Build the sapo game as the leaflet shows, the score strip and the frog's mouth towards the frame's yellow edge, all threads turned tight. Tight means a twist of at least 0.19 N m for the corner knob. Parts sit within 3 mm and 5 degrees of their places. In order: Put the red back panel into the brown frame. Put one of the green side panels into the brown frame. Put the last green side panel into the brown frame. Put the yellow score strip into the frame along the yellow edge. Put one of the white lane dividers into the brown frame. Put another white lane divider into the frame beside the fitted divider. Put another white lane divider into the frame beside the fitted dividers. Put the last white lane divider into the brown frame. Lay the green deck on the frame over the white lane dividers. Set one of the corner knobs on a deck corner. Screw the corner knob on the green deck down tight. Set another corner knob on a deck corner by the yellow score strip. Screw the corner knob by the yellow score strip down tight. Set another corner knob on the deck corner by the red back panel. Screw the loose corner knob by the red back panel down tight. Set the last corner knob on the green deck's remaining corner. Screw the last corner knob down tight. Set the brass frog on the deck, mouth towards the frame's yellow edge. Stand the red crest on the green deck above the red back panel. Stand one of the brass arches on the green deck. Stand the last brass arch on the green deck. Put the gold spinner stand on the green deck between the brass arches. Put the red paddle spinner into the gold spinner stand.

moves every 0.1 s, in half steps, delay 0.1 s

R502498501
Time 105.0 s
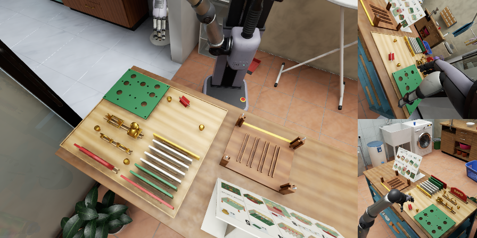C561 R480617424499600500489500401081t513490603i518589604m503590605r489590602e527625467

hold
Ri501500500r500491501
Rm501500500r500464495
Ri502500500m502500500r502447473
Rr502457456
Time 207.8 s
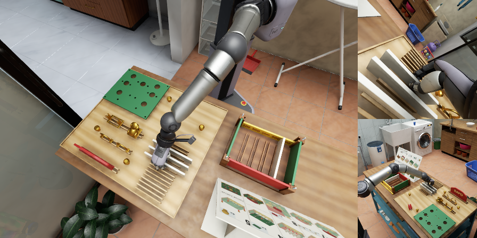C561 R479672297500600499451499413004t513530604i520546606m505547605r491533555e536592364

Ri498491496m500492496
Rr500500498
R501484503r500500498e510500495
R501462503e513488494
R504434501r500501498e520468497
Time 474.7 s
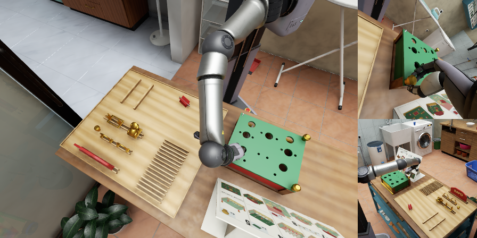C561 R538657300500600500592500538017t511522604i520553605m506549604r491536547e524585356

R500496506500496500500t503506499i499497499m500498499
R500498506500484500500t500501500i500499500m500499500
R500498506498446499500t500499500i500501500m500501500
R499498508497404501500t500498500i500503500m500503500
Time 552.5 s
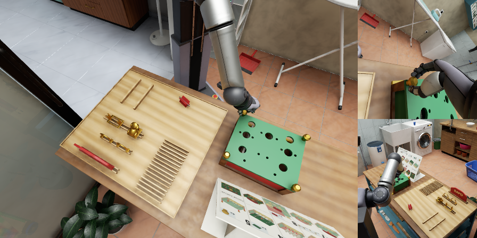C561 R560655346500600500592500540022t507522604i522553605m507559605r491536547e518560382

R499500502500382500500t504497501i498508501m499501500r500499504
R499500504500382500500i499503501m499499500r500499505
R497498503499382502500t502501501m499499500r500499504
R499498504499398502500i500499500r500499503
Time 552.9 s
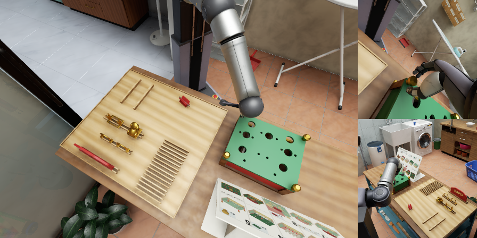C561 R560655345501600500551500586033t511517604i520562605m506562605r491534552e525572380

R501498503499432502500t501500500r500500502
R501498503t501500500
hold
R499498502500496500500
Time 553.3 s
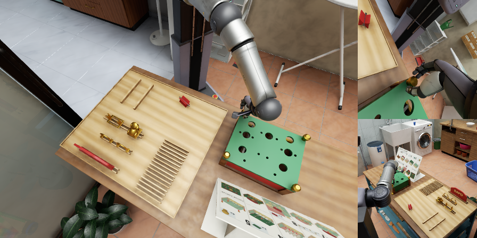C561 R560655345500600500509500600031t512517605i520561605m505561605r491534555e531580381

hold
hold
hold
Rt500505500i500495500m500495500
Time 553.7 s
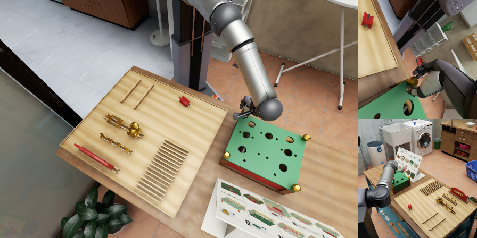C561 R560655345500600500507500600031t512517605i520561605m505561605r491534555e532581381

hold
R501498503t500505500i500494500m500495500
Rt500505500i500494500m500495500
Rt500502500i500494500m500499500
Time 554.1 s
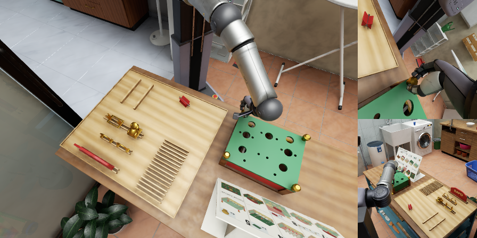C561 R560655345500600500507500600022t513522605i520555605m505557606r491534555e532581381

Ri499499499m500498499
Rt501512496i498495498m500493497r500500499
Rt502524491i498490496m499488495r500500497
Ri498489496
Ri498488496m499488495
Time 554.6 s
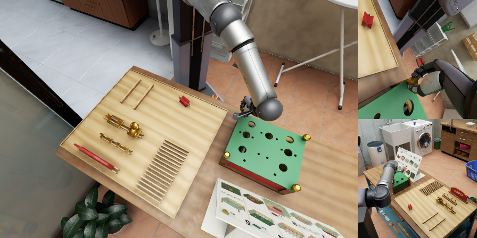C561 R560655345500600500507500600018t513525604i520553605m505556605r491534553e532581381

Rr500500498
Rr500500498
R503498503500510500500r500500498
R503496503500532500500r500500498e492478499
R503496503500554500500t502524491i499488496m500486495r500501498
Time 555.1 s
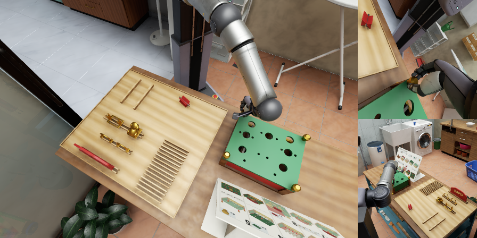C561 R560655345500600500509500600017t513525604i520553605m505555605r491534550e532581381

R505496504500568500500t503527489i498486495m500485494r500501498
R505496504500574500500t505530487i498486495m500483493r500501498
R505496504500578500500m499483492
R506496502500578500500t508530486r500501499
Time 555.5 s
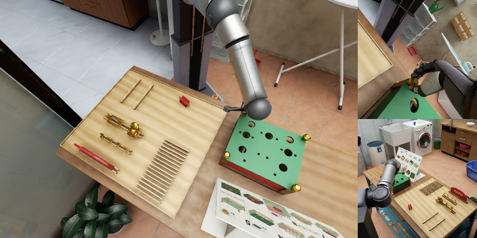C561 R560655346500600500542500591016t508525604i521550605m506556606r491535548e528575381

R506496502500578500500t511530487r500501499
R506496502500568500500
R506496502500548500500
Rt515530487
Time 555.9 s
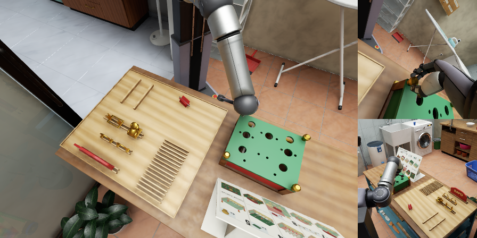C561 R560656346500600500572500569014t504526603i521549604m504556605r491536547e522567380

hold
Rt518530486
hold
hold
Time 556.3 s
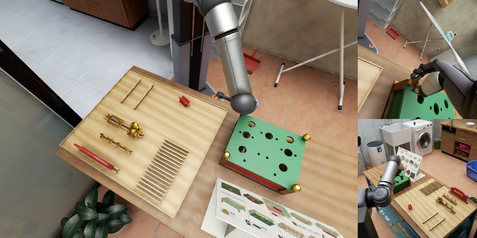C561 R560656346500600501577500564014t504526603i521549604m504556605r491536547e521565381

Rt511518495i498494498m501490496
Rt501502500i500499500m500499500
Rt500499500i500501500m500501500
R504496500t500498500i500503500m499503500
Rt500497500i500503500m499504500
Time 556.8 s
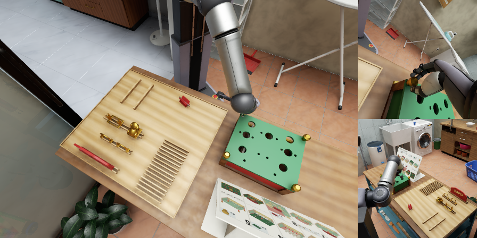C561 R560655346500600500577500563017t503524604i522550605m504556606r491536547e521565381

Rt502493500i500508500m500507500r500499502
Rt506485500i499518500m501514500r500499504
Rt507481501i500524500m501519500r500499504
Rt506486501i498517500m501512500r500499505
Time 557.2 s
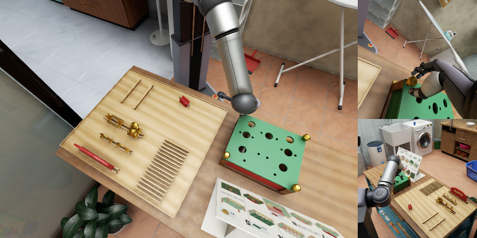C561 R561655346500600500578500563034t506516604i522560605m504565606r491535549e521565381

Ri498508500m501505499r500499504
Rt502497500r500499504
hold
Rt501500500
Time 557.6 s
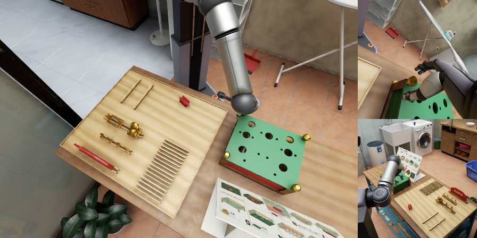C561 R560655345500600500578500563062t512502605i520577605m505576605r491534554e521565381

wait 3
R501490503
R501478503
R501462503
R500446504
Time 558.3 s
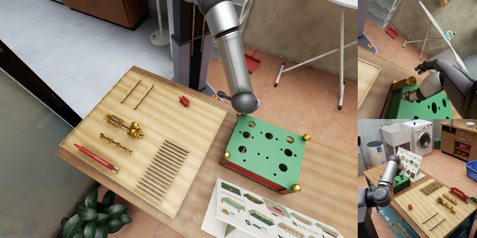C561 R560654345500600500578500563062t512502605i520577605m505576605r491534555e520565381

R500438504
R500444504
R501458503
R501474503
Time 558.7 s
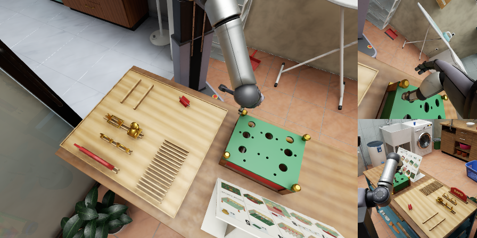C561 R560645346500600500578500563062t512502605i520577605m505576605r491534555e519559383

hold
hold
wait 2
R501502503
R501514503e507512503
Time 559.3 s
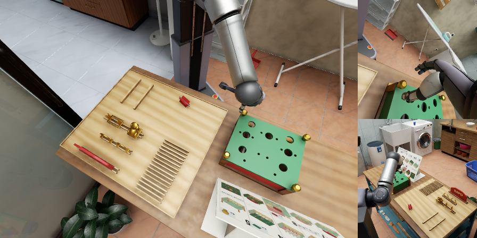C561 R560643346500600500578500563062t512502605i520577605m505576605r491534555e519557383

R501530503e507530503
R501550503e506548500
R501562503e503558499
R501560503e501558498
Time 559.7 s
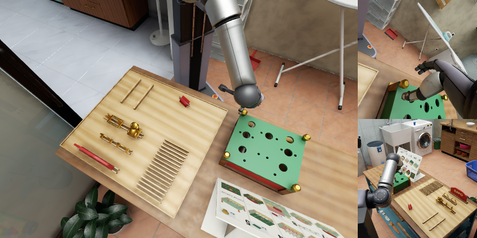C561 R560647346500600500578500563062t512502605i520577605m505576605r491534555e520561383

R501558503e500556500
R501552503e500554500
R501552503e500552500
R501546503e499548502
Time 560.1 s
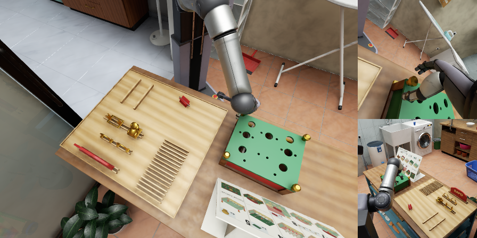C561 R560657346500600500578500563062t512502605i520577605m505576605r491534555e520570383

R501534503e499540504
hold
hold
hold
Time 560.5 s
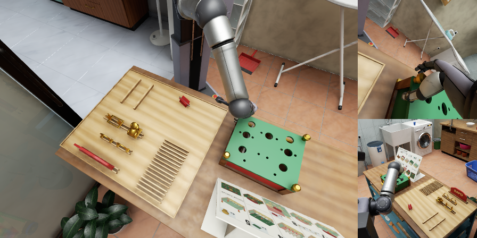C561 R560663346500600500578500563062t512502605i520577605m505576605r491534555e520577383

hold
hold
R501476503
R501448503
R497416501
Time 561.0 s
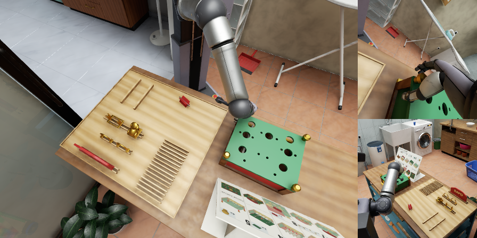C561 R560663346500600500578500563062t512502605i520577605m505576605r491534555e520577384

R489400502498504499500
R456408498500514500500
R418428496500524500500e443442530
R383458491500534500500
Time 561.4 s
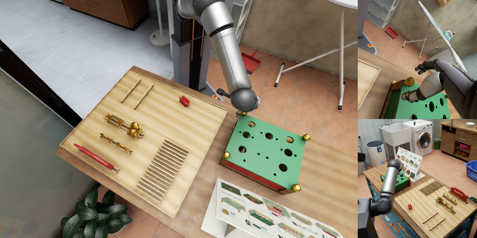C561 R559650345500600500579500561062t512502605i520577605m505576605r491534555e517569387

R362482489500540500500
R354500488500542500500
R352510490502544501500
R350514489501544503500e417492515
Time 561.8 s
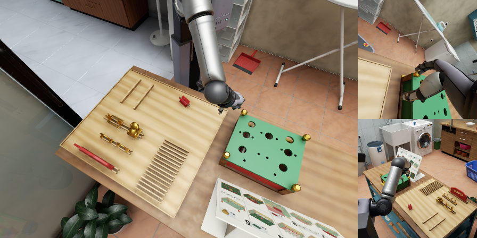C561 R539645343500600500589500545062t512502605i520577605m505576605r491534555e504562391

R350516489501544503500e423498515
R350516489499544502500e425504516
R350516489500544500500e426510514
R351516487500544500500
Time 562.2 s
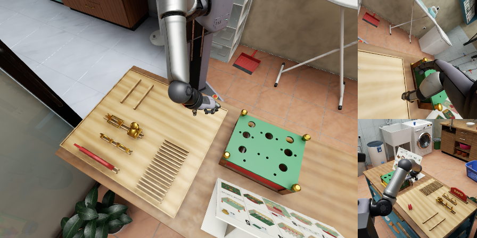C561 R516647341500600500597500522062t512502605i520577605m505576605r491534555e491561393

R351516487500544500500
R351516487501544503500
R351516487499544502500
R350516489499544502500
